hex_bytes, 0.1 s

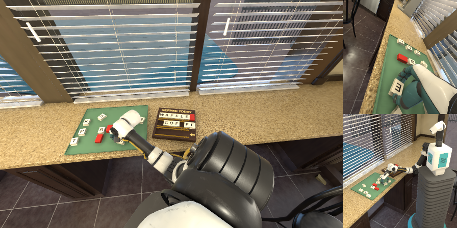R -290 647 417, 0 100 0, -96 0 28, 36, tips 15 23 124, 23 74 125, 6 74 125, -10 40 63, -21 39 56. Base. Head -56 46. Camera 676, 0 72 69, 100 0 0

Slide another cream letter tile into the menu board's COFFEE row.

7FC7F27858038057E4C7A800800800800800800800800800800800800800800800800800800800800
